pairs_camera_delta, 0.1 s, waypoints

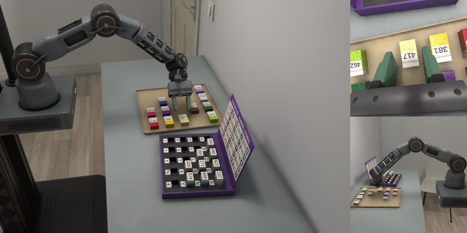R 29 -38 1308, 12 98 -15, -99 10 -14, 43. Base. Camera 804, 2 -81 -59

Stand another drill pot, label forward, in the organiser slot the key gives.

position x=-1 y=+2 z=+2 rotation rx=-0.9 ry=-1.2 rz=+0.0 | base forward=+0 left=+0 turn_left=+0.0
